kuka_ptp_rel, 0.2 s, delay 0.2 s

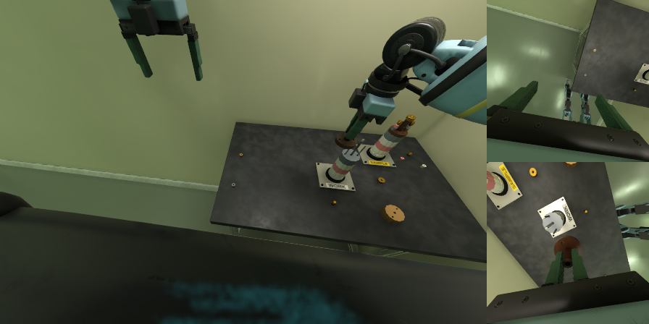R joints 107 43 -81 92 -87 101 152, 511 -245 248, 0 1 -100, -98 22 1, 16. L joints 142 36 -107 86 119 -98 48, 484 217 395, 0 0 -100, 0 -100 0, 110. Torso joints 489. Base. Camera 126 10 555, 61 8 -79, 13 -99 0

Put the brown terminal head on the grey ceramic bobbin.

R: PTP_REL {A1 0.19, A2 0.10, A3 0.21, A4 -0.94, A5 0.23, A6 0.26, A7 0.27}
R: GRIP(0.5)
